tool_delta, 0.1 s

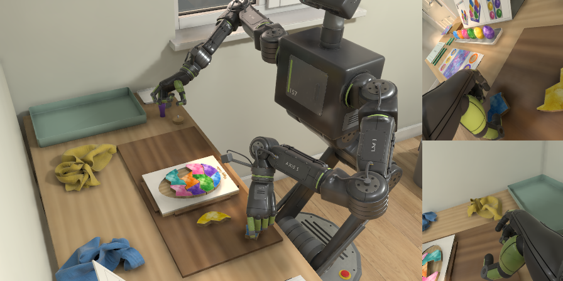R -143 814 1345, -2 61 -79, -100 0 2, 31, tips 16 15 107, 16 78 107, 6 44 74, -10 40 66, -21 39 59. L 119 918 876, 0 100 0, 13 0 99, 31, tips 16 -15 108, 16 -79 108, 6 -44 74, -10 -40 66, -22 -39 59. Base. Camera 953, 0 58 81, 100 0 0

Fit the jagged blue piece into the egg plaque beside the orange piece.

R500500500t500500500i500500500m500500499r500500499l500500500 L501500511500500500501t501500501i500500500m500500500r500500500l500500500
